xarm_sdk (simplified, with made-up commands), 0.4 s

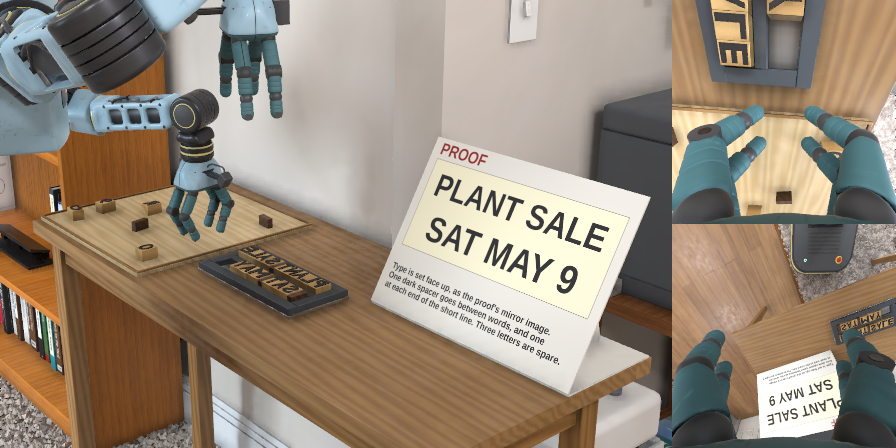R 343 -280 425, 0 0 -100, 0 100 0, 112, tips 19 -66 131, 19 66 131, -19 66 131, -19 -66 131. L 359 221 71, 2 4 -100, -91 -42 -4, 39, tips 18 27 131, 19 -28 132, -19 -27 131, -19 27 131. Base. Camera 47 -1586 736, 28 90 -34, 95 -30 0
right.set_servo_cartesian([343.1, -279.5, 425.3, 179.9, -0.2, 179.9])
right.set_gripper_position(850)
right.move_thumb(18.6, -65.9, 131.1)
right.move_index(18.6, 65.7, 131.2)
right.move_middle(-18.6, 65.7, 131.2)
right.move_ring(-18.6, -65.7, 131.2)
left.set_servo_cartesian([358.7, 221.2, 71.0, -177.8, 1.7, -64.9])
left.set_gripper_position(295)
left.move_thumb(18.5, 27.4, 131.1)
left.move_index(18.6, -27.5, 131.6)
left.move_middle(-18.6, -27.0, 130.8)
left.move_ring(-18.6, 26.9, 130.9)
base.move(0.0, 0.0, 0.0)

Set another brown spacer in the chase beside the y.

right.set_servo_cartesian([343.0, -278.8, 425.5, 180.1, -0.1, 179.9])
right.move_thumb(18.6, -65.8, 131.2)
left.set_servo_cartesian([292.1, 362.7, 69.4, -179.2, 3.5, -59.8])
left.set_gripper_position(297)
left.move_thumb(18.5, 27.3, 131.1)
left.move_index(18.6, -27.1, 131.5)
left.move_middle(-18.6, -27.3, 131.4)
left.move_ring(-18.6, 26.8, 130.7)
